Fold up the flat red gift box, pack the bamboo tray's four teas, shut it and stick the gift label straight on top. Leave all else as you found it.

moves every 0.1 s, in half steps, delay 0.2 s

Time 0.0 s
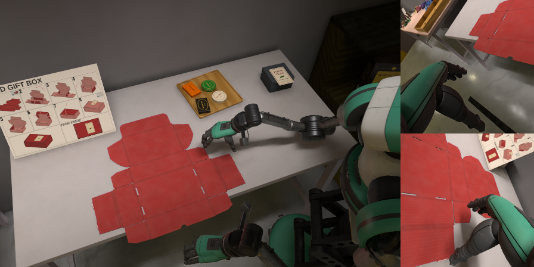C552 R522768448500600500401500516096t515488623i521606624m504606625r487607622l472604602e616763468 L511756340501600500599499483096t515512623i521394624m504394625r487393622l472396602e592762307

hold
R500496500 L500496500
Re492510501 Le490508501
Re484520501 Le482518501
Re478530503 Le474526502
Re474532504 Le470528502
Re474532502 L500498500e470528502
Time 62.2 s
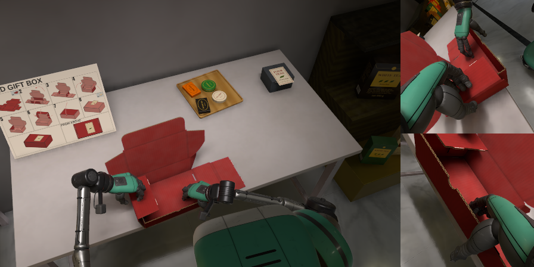C552 R500788396499600501420499560090t515493625i521601625m504595624r487601622l472599605e602765378 L446769390504600502408505462029t515476625i521433625m504431625r487430622l472428609e431740304

R493532490m501486502 L490552497507492484500t500507500i500485502m500487501
R495532490m502489503 L494532496514490473500i500488500m500491500
Rm503493504 L502504494518490469500m500497500r500498500
Rm503497504 L503498492518492467500i500503499m500503499
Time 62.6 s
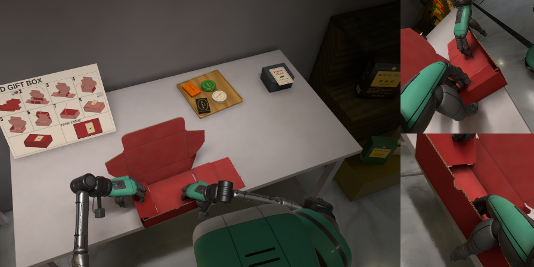C552 R498788396499600501420499561087t515493625i521601625m502589624r487601622l472599605e600766378 L445775389513599506410514459048t515482625i521419627m504419626r487424622l472422609e430745299

Rm503500504 L504498494518492467500i500506499m500506499
Rm504502503 L500500496518490465500i500506499
R503534490487496491500m504503503 L502502496518490465500t500504500i500499500m501500500r500496500l500496500
R504534494487488491500m505506503 L504502498518492465500t500505500i500497500m501496500r500495500
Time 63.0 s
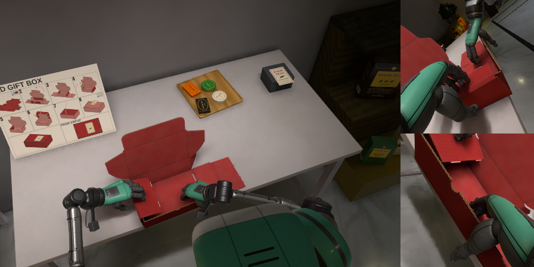C552 R499788396499600501421499561088t515493625i521601625m502590625r487602622l472599605e600766378 L447773388535592520419540457047t515483625i521421626m504421625r487423622l472421609e431752293

R506534498489480491500m505507503 L508500499520492467500
R506534500489474491500m506509503 L512500501520492467500m500497500l500498500
R506534502489472491500t499500500m506511503 L514502503518492467500
R508534503489472491500m506512502 L510504503513494477500m499500500
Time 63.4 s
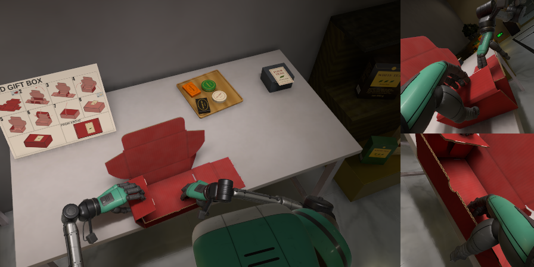C552 R499788396499600501416499555089t516493625i521601625m503591625r487602622l472599605e602764379 L449772388554577534434564460055t514488624i521419626m505418625r487418622l472417609e435759288

R510536507489472491500m506512502 Lt502500500
R508536505489480491500m505512501
Lt503500500
Rt498501499m503510501
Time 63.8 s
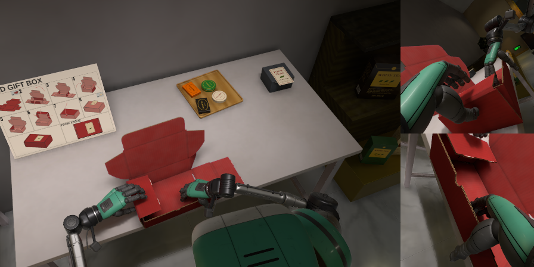C552 R500788398499600501408499540092t516492625i521601625m506598626r487602622l472599605e605761380 L451771388562567542445574463055t513489624i521419626m504418625r487418622l472416609e438762287

R502534498m502510501 L498504504t503499500
Rt498500499m502511501 Lt503499500
R502534502487492487500m501511501 Lt503499500
R500532504485488485500m501512501 Lt503499500
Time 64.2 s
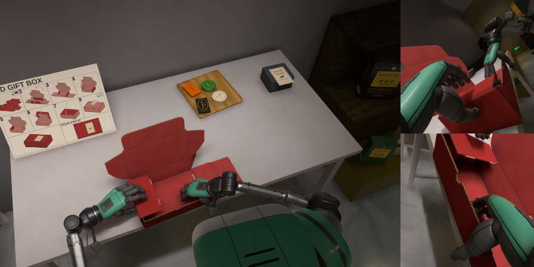C552 R500788398499600501408499538091t515494624i521601625m506599625r487602622l472599605e606761380 L451771388562567542444574463055t514489624i521419626m504418625r487418622l472416609e438762287

R501532508485484485500t499499500
R501532508485484485500
Rm501510500
R502532502487494487500m501506501
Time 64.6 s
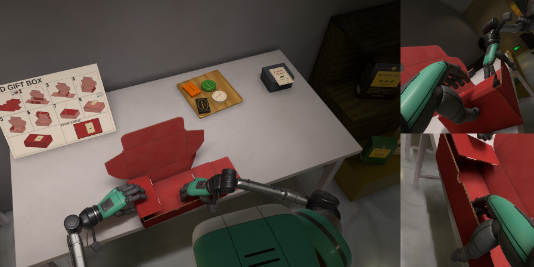C552 R500788399500600499405501531095t515493624i521601625m505603625r487602622l472599605e604760382 L451771388562567542444574463055t515489624i521419626m504418625r487418622l472416609e438762287

Rm501503501 Lt502498501
Rt499500501m501502502
Rm501500502 L494504502e494496496
Rt500501501m501499502 L472502494496496502500e485488487
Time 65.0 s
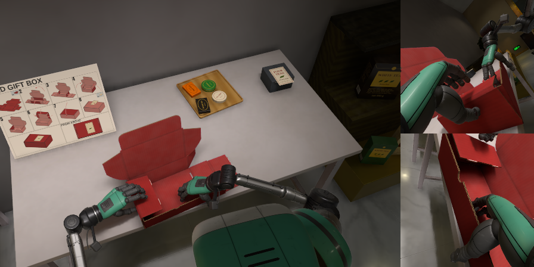C552 R500788399501600497404502529096t515492624i521601625m504607625r487602622l472599605e604760382 L451771388562567542444574463055t516488625i521419626m504418625r487418622l472416609e438762287

Rm501498502 L441496480493490508500
Rm501497502 L418474469491478511500
Rm501496502 L412456466491470509500t499502499i500497500m500497500r500497500l500497500
Rt500502501m501495503 L438454478487466511500t498505499i500496500m500496500r500496500l500496501
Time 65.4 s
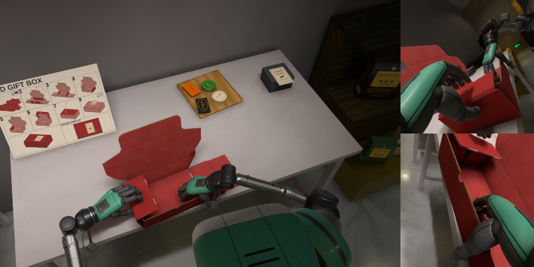C552 R500788399501600497404501528096t514492624i521601625m504607625r487602622l472599605e604760382 L443770385557571542443571458054t517488625i521419626m504418625r487418622l472416609e433759282

Rm501494503 L476464494481466513500
Rm501493503 L511474509477468514500l500499500
Rm500492503 L525480516475470514500
Rm500491503 L531482520475472516500l500498499
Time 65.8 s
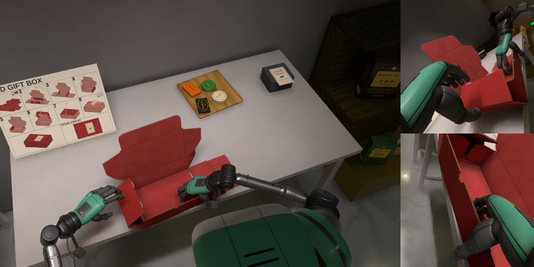C552 R500788399500600496404501528096t515492624i521601625m504606624r487602622l472599605e604760382 L433762381540580545450560438062t516492624i521415626m504414625r487414622l472412609e428755271

Rm500490503 L531482520475472516500
Rm500489504 L533482520475470516500l499497499
Rm501489504 L535484522475470514500l499497499
Rt501501500m501488504 L542490529473470512500
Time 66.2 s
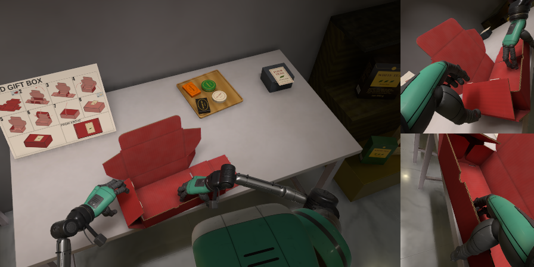C552 R500788399500600496404501528095t515493625i521601625m504605624r487602622l472599605e604760382 L439758384522591536458542420062t515492624i521415626m504414625r487414622l473414610e424748270

Rm501487503 L550498537472470508500
Rm501486503 L557504544472468506500
L561508546472468504500
R508532497m500486503 L563508548472468504500
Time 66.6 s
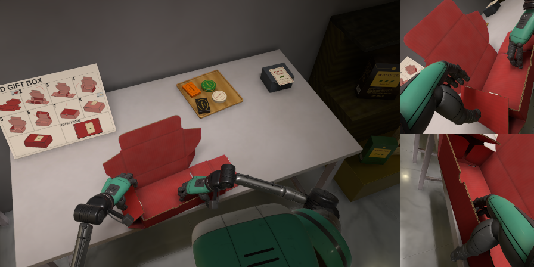C552 R499787399500600497404501528094t516494624i521601625m504605625r487602622l472599605e604760382 L448756389508597522474523406062t515492624i521415626m504414625r487414622l473414610e423744281

Rt499500500m500485503 L563510548472468504500
Rm500484503 L563510548474468504500e534476596
L559510544476470504500
Rm501483503 L538506530484480503500
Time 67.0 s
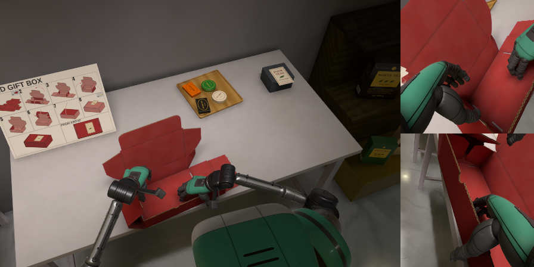C552 R499787399500600497404501528095t516493624i521601625m504604625r487602622l472599605e604760382 L461758397502600503496503400062t515492624i521415626m504414625r487414622l473414610e429741301

L515504515
Rm501482503
Rm501481502
L498502502
